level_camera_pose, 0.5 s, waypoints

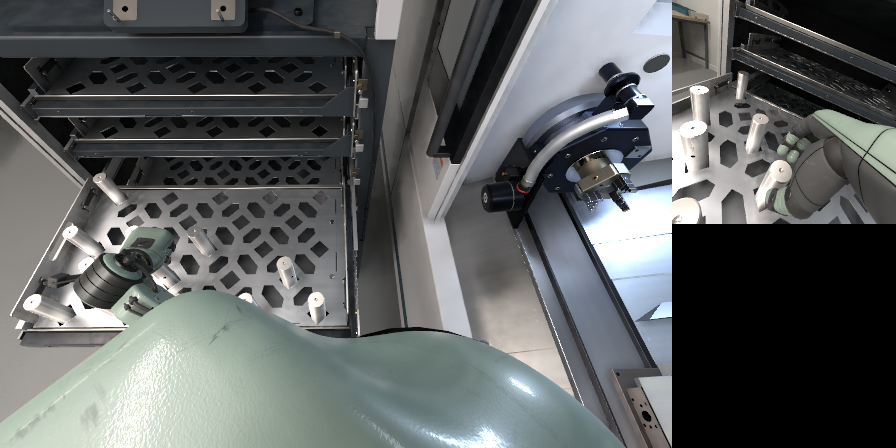R -440 670 323, -27 96 4, -1 -4 100, 52, tips 19 21 148, 31 92 150, 8 92 150, -13 49 79. Base. Head 45 57. Camera 811, 0 84 54, 100 0 0
R390668331473596504499496600052t500500500i500500500m500500500r500500500 B500500500 E500500

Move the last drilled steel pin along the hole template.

R399659342474596504508498600053t500499500i500501500m500501500r500500501
